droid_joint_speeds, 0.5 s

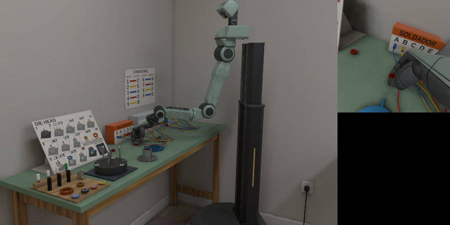R joints -13 12 86 -18 -60 60, 687 107 20, 20 28 -94, 81 -59 0, 9, tips 20 36 149, 21 76 151, 8 52 82, -13 50 72. Torso joints 758. Base. Camera 557 2128 586, -4 -98 -18, -100 4 0

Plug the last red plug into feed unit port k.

[0.00, 0.00, 0.00, 0.00, 0.00, 0.00, 0.83, -0.002, -0.028, 0.001, -0.004, 0.029, 0.001, 0.000, -0.004, 0.012, 0.000, -0.004, 0.015, 0.000, 0.000, 0.000, 0.000]
